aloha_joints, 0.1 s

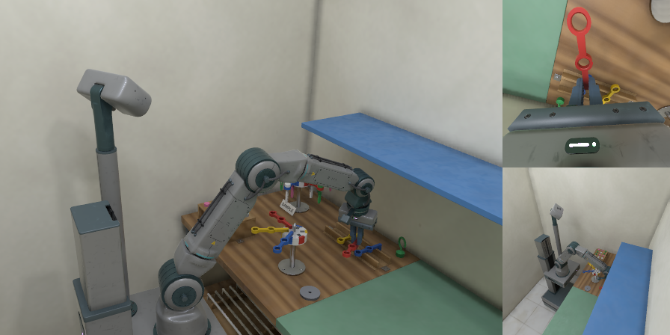R joints 11 28 8 84 2 58 -37, 645 -30 109, 17 8 -98, -53 85 -2, 9. Torso joints 376. Base. Camera -286 -1035 934, 43 81 -40, 89 -46 3
[0.192, 0.489, 0.148, 1.471, 0.030, 1.020, -0.640, 0.08, 0.376, 0.000, 0.000, 0.000]

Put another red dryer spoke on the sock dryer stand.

[0.298, 0.389, 0.191, 1.561, 0.063, 1.075, -0.864, 0.00, 0.376, 0.000, 0.000, 0.000]
